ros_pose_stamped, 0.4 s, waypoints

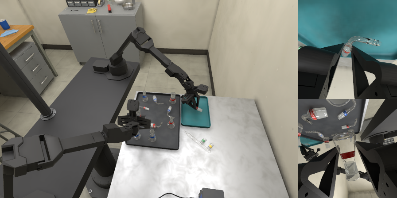R 352 45 130, -7 83 -55, -100 -8 0, 35. L 636 245 34, 49 -23 -84, 39 92 -3, 17. Camera 566 -437 819, -21 64 -74, 97 25 -5
right_pose: {position: {x: 0.3521, y: 0.0453, z: 0.1303}, orientation: {x: -0.648, y: 0.595, z: 0.351, w: 0.322}}
right_gripper: {position: 0.0349}
left_pose: {position: {x: 0.6359, y: 0.2452, z: 0.0338}, orientation: {x: 0.187, y: 0.940, z: -0.068, w: 0.275}}
left_gripper: {position: 0.0168}

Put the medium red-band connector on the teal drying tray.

right_pose: {position: {x: 0.3521, y: 0.0451, z: 0.1303}, orientation: {x: -0.648, y: 0.595, z: 0.351, w: 0.322}}
right_gripper: {position: 0.0301}
left_pose: {position: {x: 0.6362, y: 0.2452, z: 0.0243}, orientation: {x: 0.187, y: 0.941, z: -0.068, w: 0.274}}
left_gripper: {position: 0.0118}
